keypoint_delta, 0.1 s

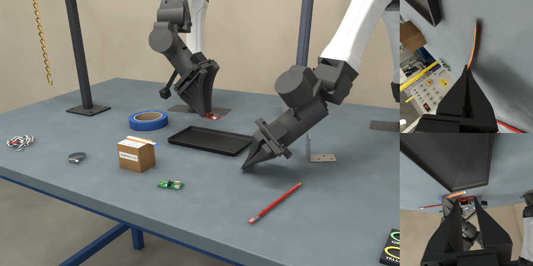R -8 312 973, 55 73 -40, 59 0 81, 24. L 77 381 793, -80 60 -7, 54 65 -54, 0. Camera 1243, -2 36 93, 100 6 0

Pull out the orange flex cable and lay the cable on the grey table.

R500500500506500508494500492 L499502499497496500497496500
